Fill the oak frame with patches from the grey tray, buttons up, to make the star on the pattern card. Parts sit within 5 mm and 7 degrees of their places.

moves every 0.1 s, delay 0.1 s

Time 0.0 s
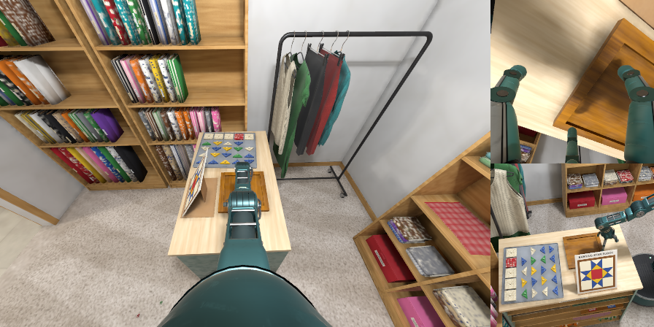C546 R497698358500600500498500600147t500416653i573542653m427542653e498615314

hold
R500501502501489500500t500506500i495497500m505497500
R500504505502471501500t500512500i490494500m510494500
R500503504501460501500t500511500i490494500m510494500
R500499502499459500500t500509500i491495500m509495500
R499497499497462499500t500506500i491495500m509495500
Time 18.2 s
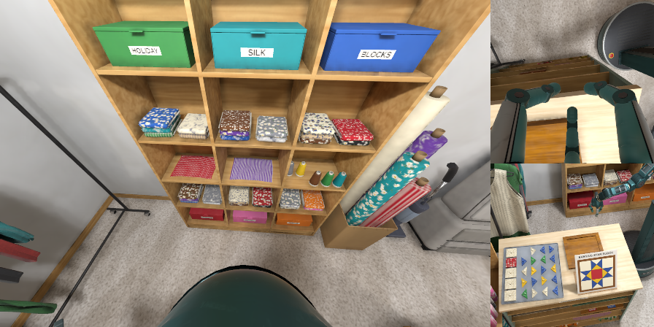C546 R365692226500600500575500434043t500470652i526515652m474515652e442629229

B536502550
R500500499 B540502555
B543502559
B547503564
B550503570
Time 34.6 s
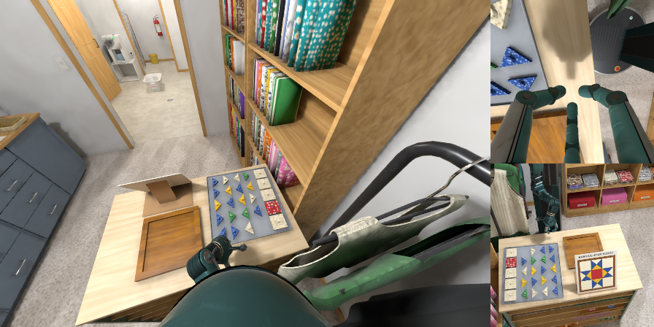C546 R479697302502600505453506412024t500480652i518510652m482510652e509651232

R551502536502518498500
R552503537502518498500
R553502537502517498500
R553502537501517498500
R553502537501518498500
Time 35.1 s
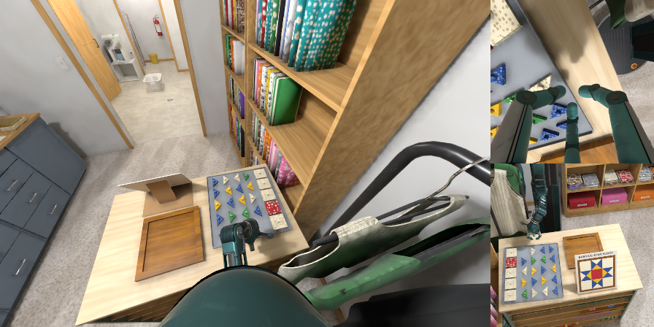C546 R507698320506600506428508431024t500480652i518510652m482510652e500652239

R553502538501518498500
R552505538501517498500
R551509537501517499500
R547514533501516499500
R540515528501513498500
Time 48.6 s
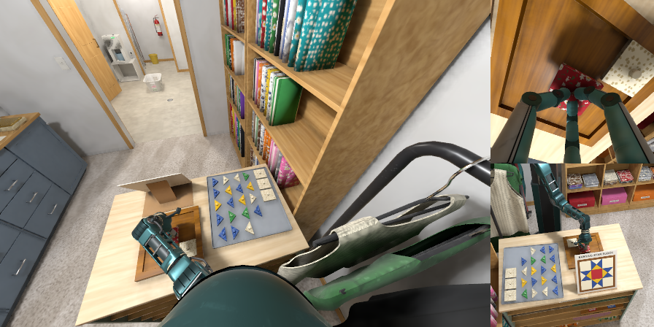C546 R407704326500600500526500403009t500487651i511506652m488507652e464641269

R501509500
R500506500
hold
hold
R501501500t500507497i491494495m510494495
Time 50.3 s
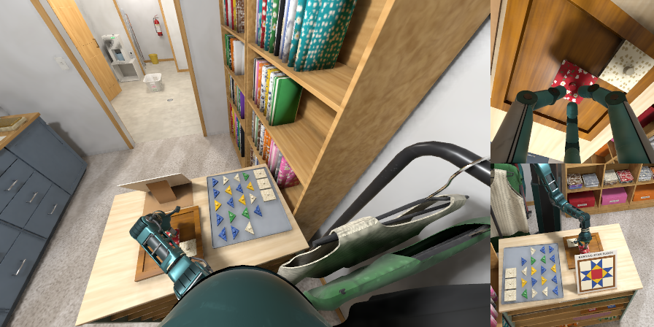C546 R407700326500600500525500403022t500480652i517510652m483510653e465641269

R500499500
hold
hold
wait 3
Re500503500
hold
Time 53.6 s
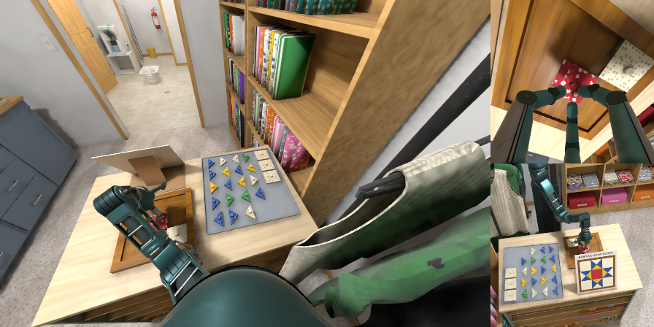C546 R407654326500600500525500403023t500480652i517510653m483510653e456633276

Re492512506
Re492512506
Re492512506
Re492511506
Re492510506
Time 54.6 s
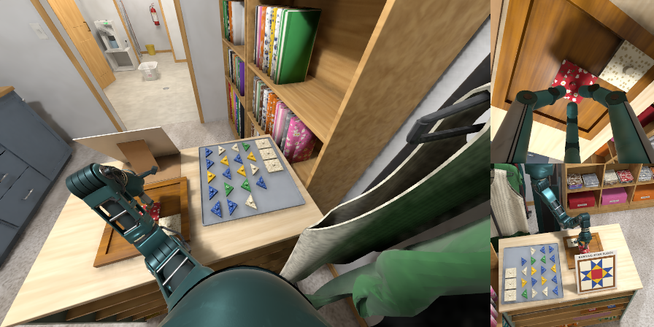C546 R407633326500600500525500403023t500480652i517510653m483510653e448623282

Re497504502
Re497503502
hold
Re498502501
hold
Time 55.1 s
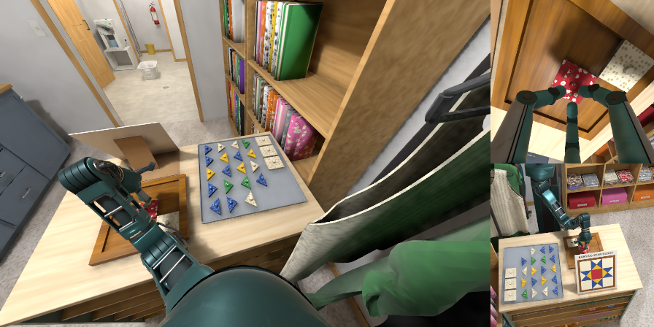C546 R407629326500600500525500403023t500480652i517510653m483510653e446621283

hold
hold
hold
R505501505500502500500
R510501512500505500500
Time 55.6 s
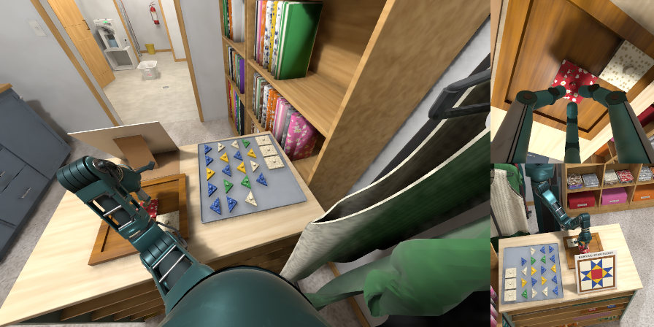C546 R407628326500600500525500403023t500480652i517510653m483510653e446621283

R519500522500510500500
R528500532500515500500
R536500539500519500500
R541500542500522500500
R545499543500523500500
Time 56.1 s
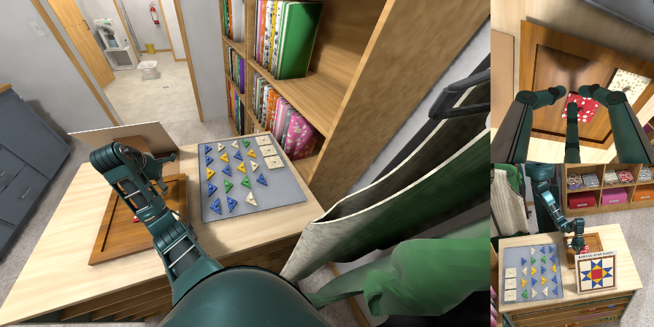C546 R421628341500600500500500400023t500480652i517510653m483510653e451619291

R547500541501522499500
R549500539501522499500
R550500537501523500500
R551500535500523500500
R553499533500522500500
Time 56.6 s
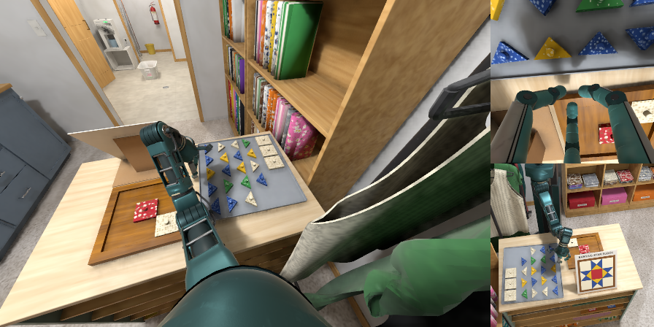C546 R447628362500600500458500409023t500480652i517510653m483510653e463616303

R554499531501522499500
R555500528501522499500
R556500526500523500500
R557500524500523500500
R558500521501522499500
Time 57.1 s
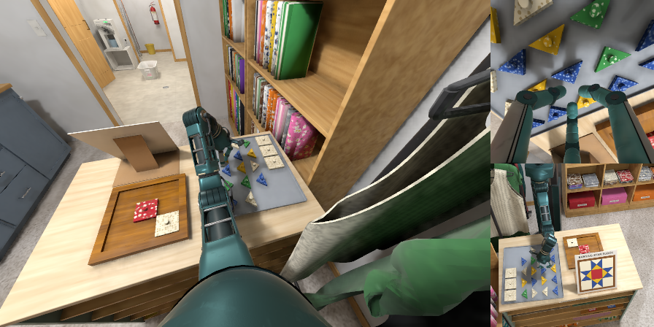C546 R477628378499600499425499434023t500480652i517510653m483510653e477609314

R559499518501522499500
R560499516500522500500
R561500514500523500500
R561504511501523499500
R560508509501522499500
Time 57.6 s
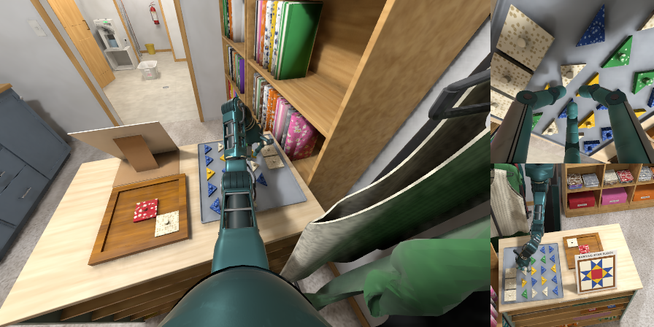C546 R509628387500600500404499471023t500480652i517510653m483510653e493600322

R554512507500519500500
R547514505500517500500
R534513502501513499500
R521509501501508499500
R509505500
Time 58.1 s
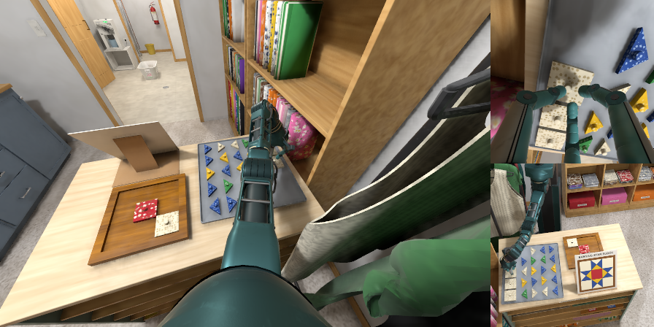C546 R533635389500600500400500501023t500480652i517510653m483510653e508590325

hold
hold
hold
R499507501t500503500i497499500m503498500
R499514501t500505500i496497500m505497500
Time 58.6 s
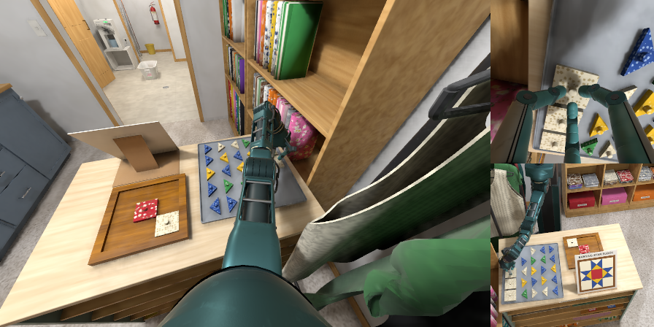C546 R535635389500600500400500503023t500480652i517510653m483510653e509589325

R499511500t500505500
R500505500t500505500i495497500m505497500
Rt500501499i499499499m501499499
R500501499t500505498i494496497m507496497
R500497500t500509495i488493493m512493493
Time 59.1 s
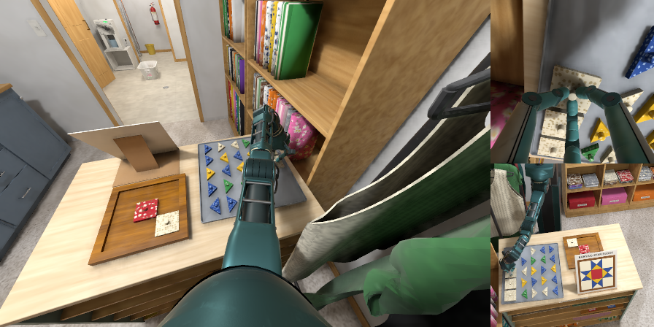C546 R535639390500600501400500503012t500485652i513507652m488507653e509590325

R499491500t500512494i485492491m515491491
R497483499500499500500i486492492m514492492
R492479497500497500500t500510495
R480479493499492500500
R467483489499487500500
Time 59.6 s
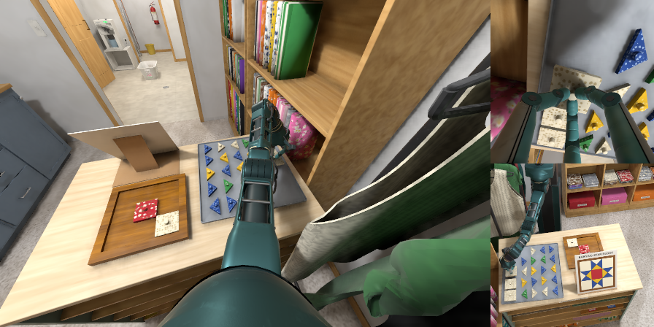C546 R532632389500600500400500499009t500487652i512507652m490506652e508590325

R454489484500481500500
R445495480500477500500
R440499479499475500500
R439500479499475500500
R439501479499475501500
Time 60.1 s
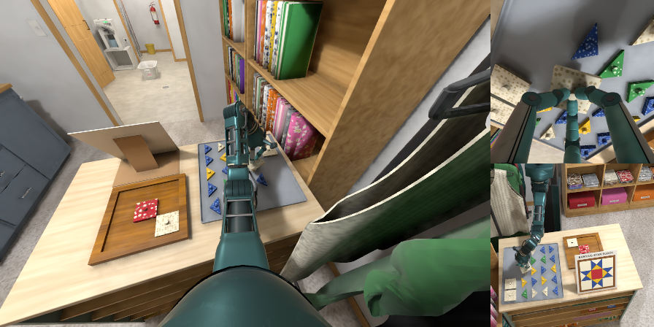C546 R505628379501600500408501462009t500487652i512507652m490506652e495606319

R439501479500475501500
R439500478500475500500
R439500478499475500500
R439500479499475501500
R439500479499475501500
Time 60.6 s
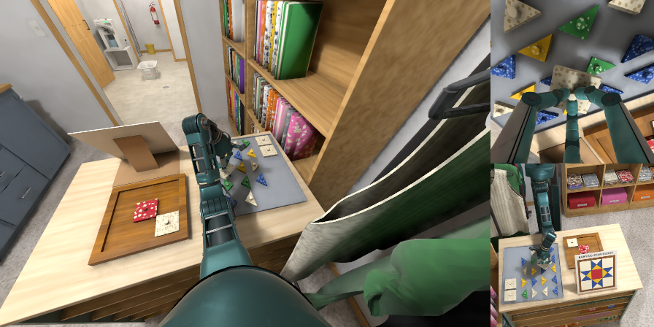C546 R472628368501600500435501424009t500487652i512507652m490506652e478616310

R440500479500476500500
R440500479500476500500
R439501479500475501500
R440502479500475501500
R446504481499478501500
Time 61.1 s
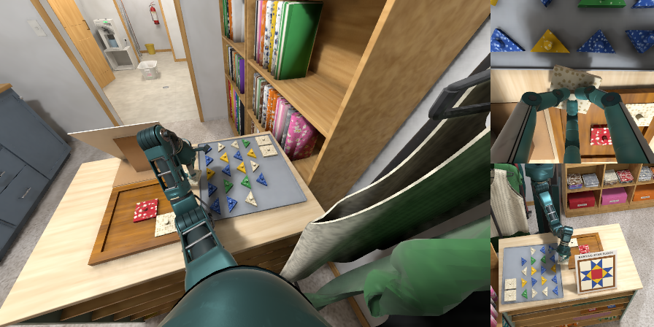C546 R439628357501600500476500403009t500487652i512507652m490506652e462617302

R454505484499481501500
R467504488500486501500
R480503493500492501500
R492501497
R498500499500499500500
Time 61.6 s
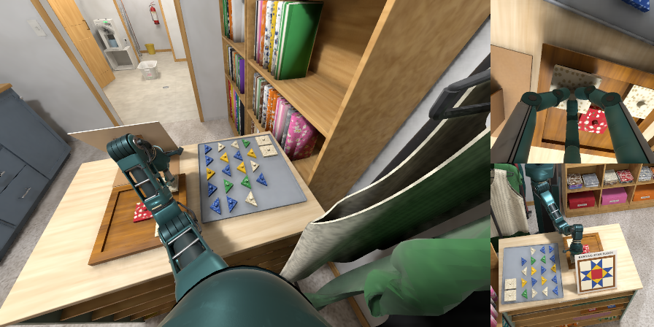C546 R421630350500600500502500400009t500487652i512507652m490506652e453617296

hold
hold
R500506500500500501500
R499511499
R500511500
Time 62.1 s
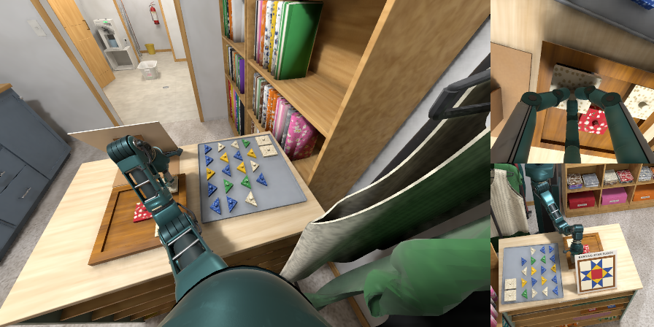C546 R420632350500600500503500400009t500487652i512507652m490506652e453617295

R500508500
R501507501i487491492m513492492
R501507501i487491492m513492492
R501505501i487491492m513492492
R500504501i487491492m513492492
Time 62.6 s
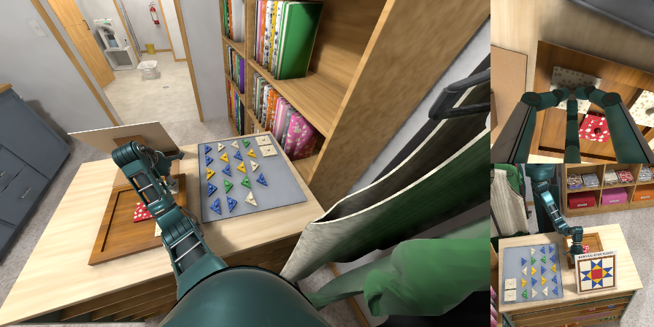C546 R420636350500600500503500400009t500487652i512507652m490506652e455620294

Ri487491492m513492492
Ri487491492m513492492
Ri487491492m513492492
Ri487491492m513492492
Rt500507496i490493494m510494494
Rt500503499i497498498m503498498
R501502500t500499500i501500500m499500500
R501501500t500499500i501501500m499501500
R500500500t500498500i502501500m499501500
R500497500t500497500i502501500m498501500
R501493500t500496500i503502500m497502500
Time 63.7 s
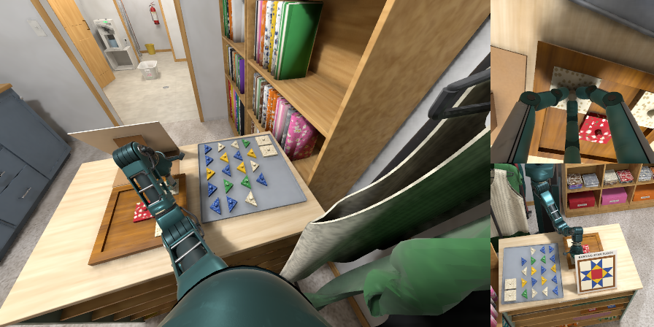C546 R420637350500600500503500400013t500485652i514508652m488507652e455620294

R503487502501500500500
R507483504502502500500m497502500
R517483509502504500500t500499500i502501500m497502500
R527486515503507500500t500499501i501501501
R539491522503510500500
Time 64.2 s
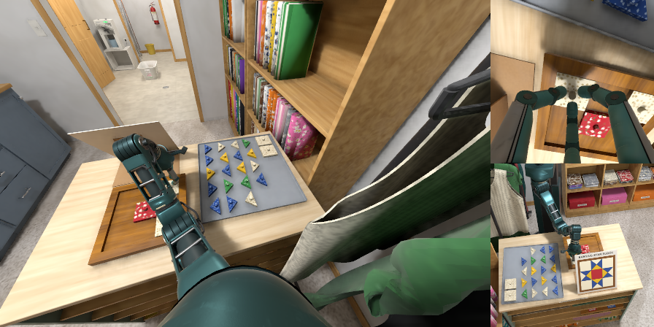C546 R426630353500600502499502400021t500481652i517510652m484509652e455618296

R547496526503512499500m499500501
R551499528503512499500t500499500
R552500528503513499500
R552500528504513499500
R552500529504513499500
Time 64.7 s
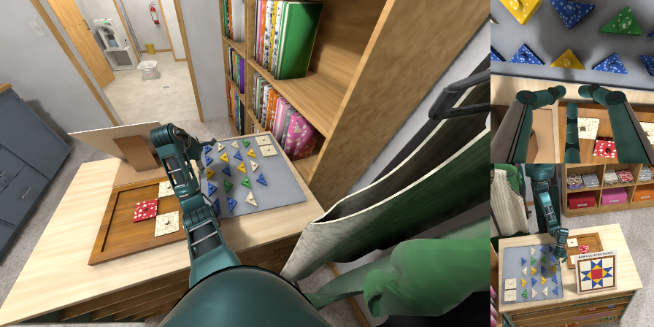C546 R451628367502600508476508403024t500480652i517510653m482510653e466618303

R552500529504513498500
R552500529504513498500
R552500528504513498500
R552500528504513498500
R551500528504513498500
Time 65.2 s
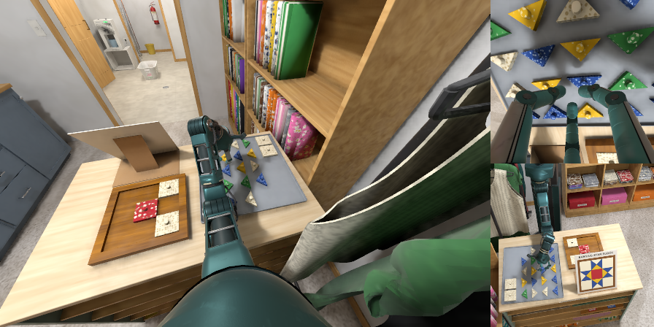C546 R480628383507599513454515412024t500479652i517510653m482510653e479616310

R551499529504513498500
R551499529504513497500
R551500529503513497500
R551504529503513498500
R551508528503513498500
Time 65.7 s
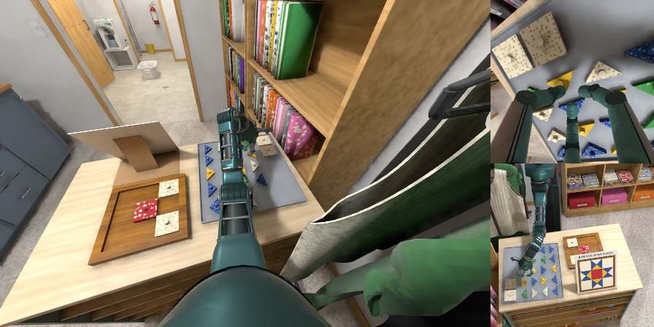C546 R508628398515598516435522427024t500479652i517510653m482510653e491608318

R546512526503511498500
R539514522502509498500
R528514516502507499500
R516510510501505499500
R506506505501502499500
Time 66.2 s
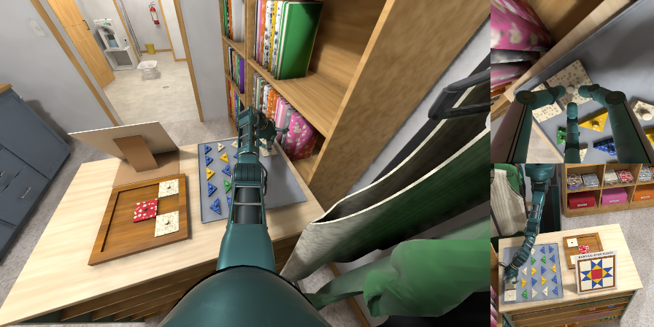C546 R528635409520597515424525440024t500479652i517510653m482510653e501594324

hold
hold
hold
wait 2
R500499501
hold
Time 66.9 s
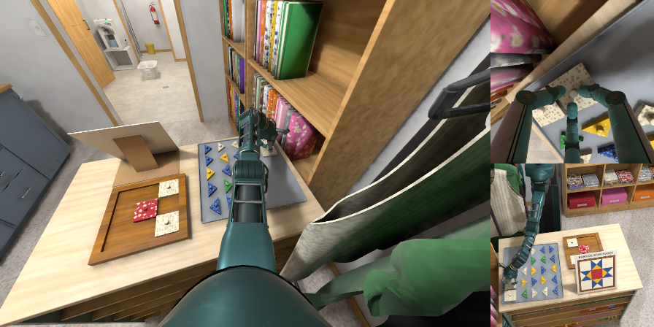C546 R529636410521597516424526441024t500479652i517510653m482510653e502591325

hold
hold
R500507499498500502500t500503500i497498500m503498500
R500513499497500504500t500505500i495497500m505497500
R501511500497500504500t500505500
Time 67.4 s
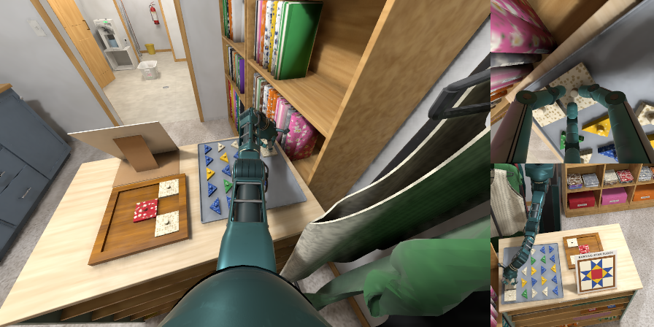C546 R529637410520597515423525441023t500480652i517510653m483510653e502590326

Rt500505500i495497500m505497500
Rt500505500m504498500
Rt500502499i496498498m504498498
R500500500t500506496i491495494m509495494
R500494499t500510494i486492491m514492491
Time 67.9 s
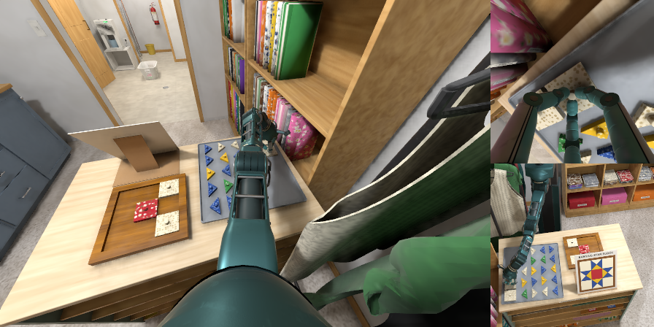C546 R529638411516598513423521440011t500486653i512507653m488507653e503585327

R498485498
R493479495501498499500
R484479489501495499500
R475483482500492500500
R463489477499489500500
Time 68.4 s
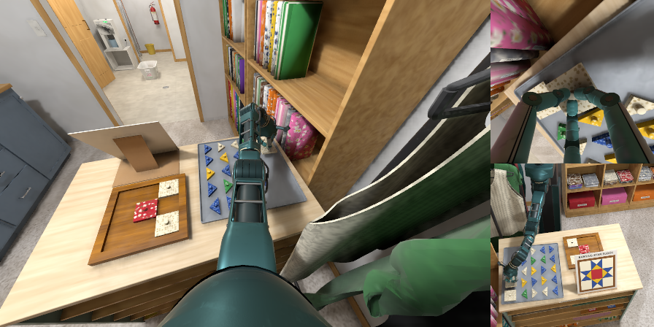C546 R526631408516598514425522438008t500487651i511506652m489506652e501593325

R452495473499486500500
R445499472500485500500
R442499473500484500500
R441500475499484500500
R440500477499484500500
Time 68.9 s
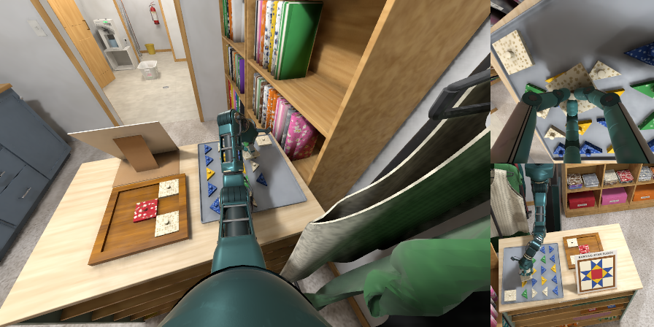C546 R501628395513597518443522421008t500487651i511506652m489506652e490612316

R440501479500484500500
R439500480500484500500
R440500480500484500500
R440500479500484500500
R441501478500484500500
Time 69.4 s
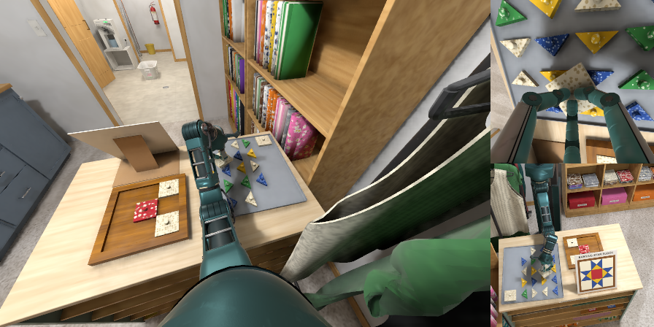C546 R469628383508597522469523408008t500487651i511506652m489506652e476619307

R441500477500484500500
R442500476500484500500
R443499474500484501500
R445500470500484501500
R447500467500484501500
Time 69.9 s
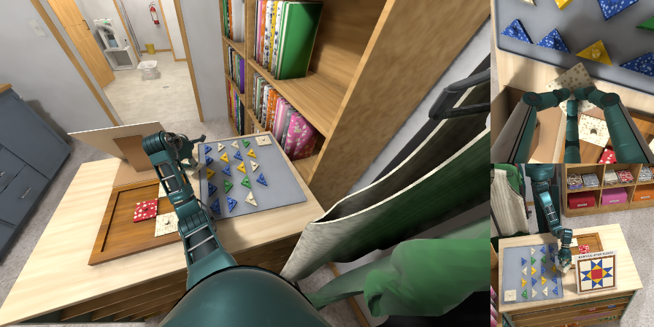C546 R437628370501597523497524403008t500487651i511506652m489506652e462620299

R450500462500484500500
R453500459500484500500
R457500454500484501500
R462499451500484501500
R468500447500484500500
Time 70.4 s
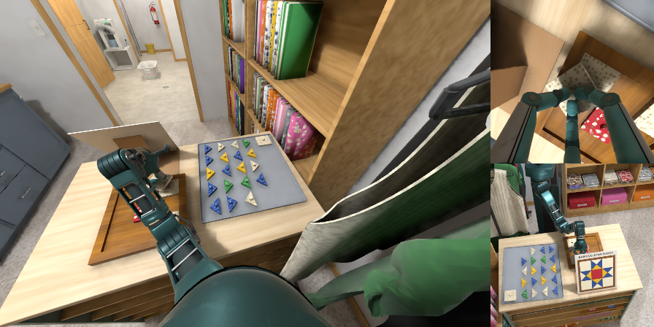C546 R410628349494597523526524406008t500487651i511506652m489506652e452623288

R473500444500485500500
R478501441500484500500
R483501440500484501500
R488503444499485500500
R493504450499487500500
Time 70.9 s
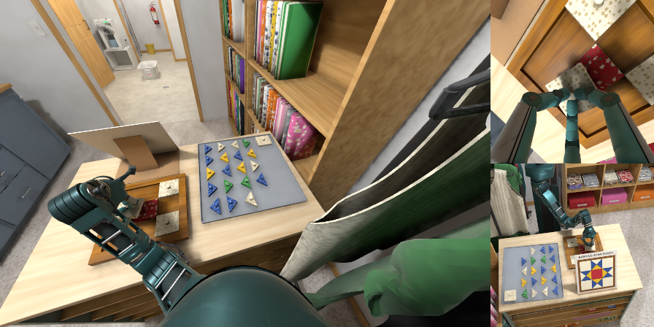C546 R396628319487597522552526418008t500487651i511506652m489506652e448629272

R496504464499491500500
R498503477499495500500
R499502489500497500500
hold
R500500500499500500500
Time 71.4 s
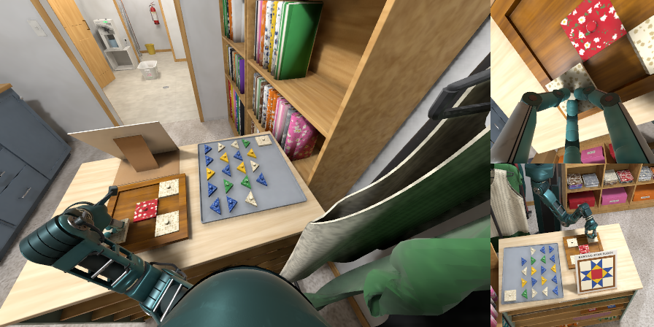C546 R394630302484597519564525427008t500487651i511506652m489506652e449633264

hold
hold
R501504500
R502509499501500501500
R502511499
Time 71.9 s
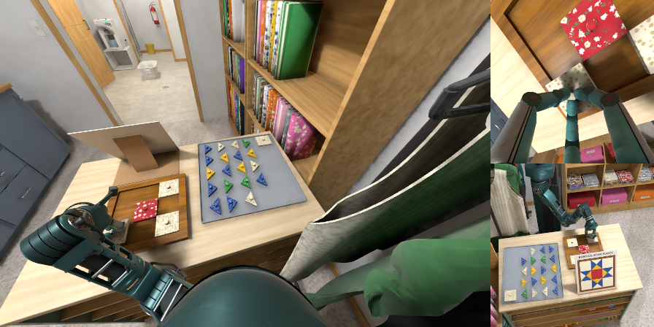C546 R394631301484597518564525427008t500487651i511506652m489506652e449633264

R501509499
R499507500
R499507500
R500506500
R500504500
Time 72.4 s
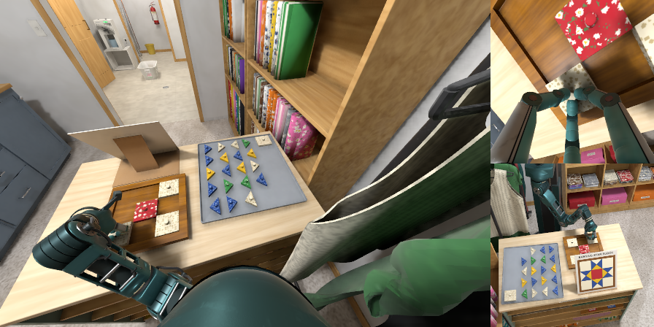C546 R394635301483597519563526427008t500487651i511506652m489506652e452636262

R500502500
hold
hold
Rm513493492
Rm513493492
R500501499
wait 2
Rt500507497i489494494m511494494
Rt500503499i495497498m505498498
Rt500499500i501500500m499500500
R500500500
R500498500t500498500i502501500m498501500
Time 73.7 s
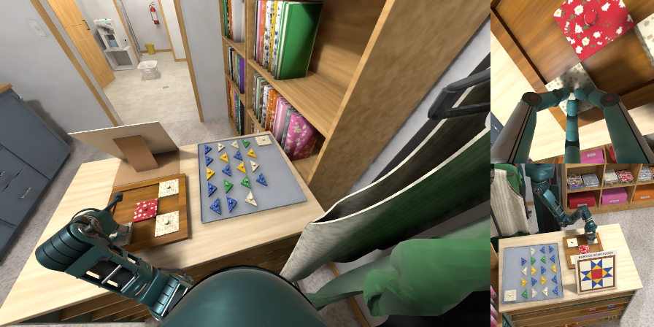C546 R394636301483597520563526427009t500486652i511506652m489507652e453637262

R501494500500500501500t500498500i502501500m498501500
R503487502501500501500t500496500i503502500m497502500
R506483507501504501500i504502500m497502500
R513483521501519500500t500497500m497502500
R519485535500535498500i503502500
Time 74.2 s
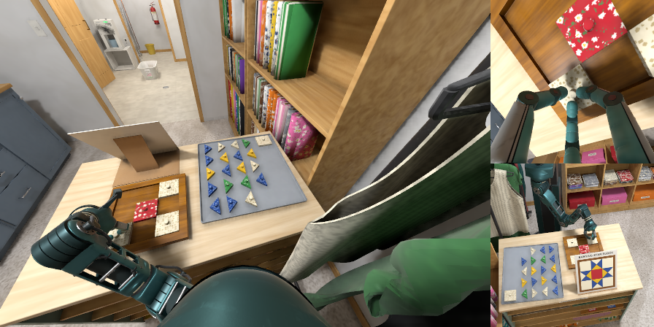C546 R395632302482596521562527426018t500482652i515508652m485509652e451635263

R524488542500543498500
R528491544502545497500t500499501m499501501
R531494544503544497500
R534496545504542497500
R538498545506539496500i500500501
